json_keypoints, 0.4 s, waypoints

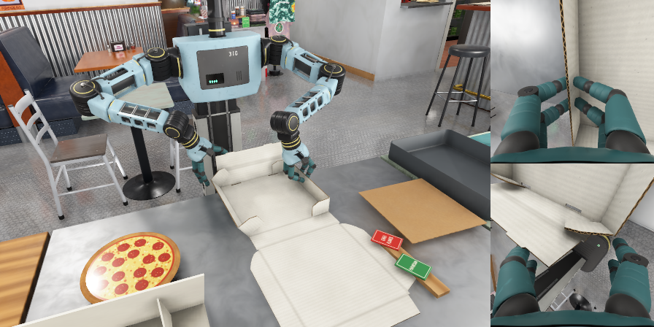R 337 -120 59, -9 50 -86, 38 -78 -50, 112, tips 19 -66 131, 19 66 131, -19 66 131, -19 -66 131. L 481 148 37, 1 30 -95, -2 -95 -30, 0, tips 19 8 125, 19 -7 126, -19 -5 125, -19 10 127. Base. Camera 1296 -306 622, -83 26 -50, 32 95 -5
{"right": {"points": [348.3, -180.0, 162.0, 311.7, -68.4, 91.7, 362.3, -170.8, 26.1], "thumb": [18.8, -65.8, 131.5], "index": [18.6, 65.8, 131.0], "middle": [-18.6, 66.2, 130.8], "ring": [-18.6, -65.8, 130.9]}, "left": {"points": [480.3, 111.9, 151.1, 481.1, 138.9, 33.7, 481.5, 158.0, 39.8], "thumb": [18.6, 8.1, 125.4], "index": [18.6, -6.6, 125.6], "middle": [-18.6, -4.7, 124.6], "ring": [-18.6, 9.9, 126.9]}, "base": [0.0, 0.0, 0.000]}

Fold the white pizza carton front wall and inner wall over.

{"right": {"points": [354.8, -137.3, 172.4, 324.7, -28.0, 95.7, 375.1, -134.6, 37.0], "thumb": [18.9, -65.2, 131.8], "index": [18.6, 65.7, 131.1], "middle": [-18.6, 65.3, 130.9]}, "left": {"points": [479.5, 112.0, 150.9, 480.4, 139.4, 33.6, 480.9, 158.5, 39.8], "thumb": [18.6, 2.5, 122.7], "index": [18.6, 11.2, 114.9], "middle": [-18.6, 10.3, 116.0], "ring": [-18.6, -14.8, 111.3]}, "base": [-0.1, 0.1, 0.000]}
